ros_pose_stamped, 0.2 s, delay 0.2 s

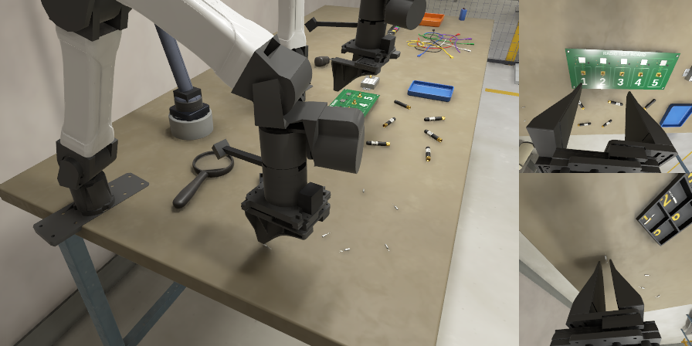R 371 -200 28, 7 0 -100, 0 100 0, 15. L 265 241 107, -3 4 -100, -1 100 4, 75. Camera 633 -535 436, -51 64 -57, 79 62 -2
right_pose: {position: {x: 0.3706, y: -0.2003, z: 0.0280}, orientation: {x: 0.001, y: 0.999, z: -0.001, w: 0.037}}
right_gripper: {position: 0.0148}
left_pose: {position: {x: 0.2652, y: 0.2409, z: 0.1067}, orientation: {x: 0.003, y: -1.000, z: -0.022, w: 0.016}}
left_gripper: {position: 0.0750}

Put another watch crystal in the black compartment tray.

right_pose: {position: {x: 0.3724, y: -0.1998, z: 0.0185}, orientation: {x: 0.001, y: 0.999, z: 0.000, w: 0.038}}
right_gripper: {position: 0.0147}
left_pose: {position: {x: 0.2653, y: 0.2407, z: 0.1068}, orientation: {x: 0.004, y: -1.000, z: -0.022, w: 0.015}}
